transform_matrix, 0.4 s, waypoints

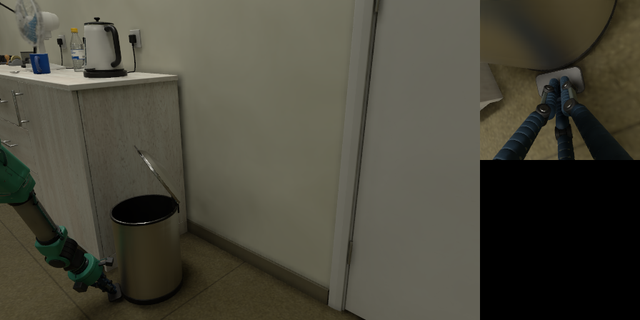R 680 446 35, 51 6 -86, 11 -99 -1, 6. Camera 219 -648 924, 70 64 -32, 67 -74 -1
matrix: 0.855 0.109 0.507 0.680 0.089 -0.994 0.063 0.446 0.511 -0.009 -0.859 0.035; gripper: 0.006

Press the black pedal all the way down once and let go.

matrix: 0.852 0.107 0.512 0.681 0.088 -0.994 0.061 0.445 0.516 -0.007 -0.857 0.023; gripper: 0.008
